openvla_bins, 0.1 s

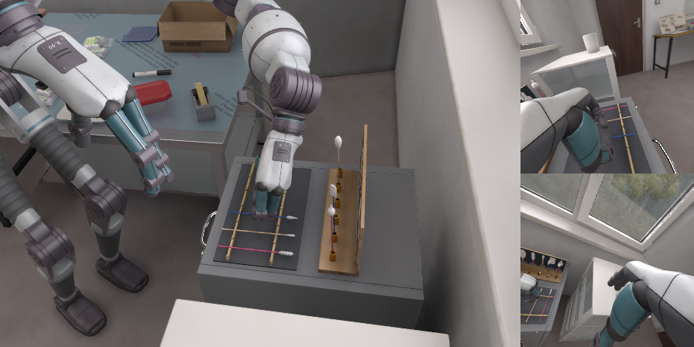R -181 -24 592, 7 72 69, 82 35 -44, 119, tips 21 -14 152, 30 130 154, 6 130 155. L -6 73 961, -25 74 62, -2 -64 76, 3, tips 24 -42 133, 26 -75 136, 9 -54 92. Camera 1492, -7 -72 -69

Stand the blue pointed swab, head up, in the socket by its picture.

128 128 128 128 128 128 255 128 128 128 128 128 128 128 128 128 129 129 129 128 128 128 5 128 128 128 128 128 128 128 128 128
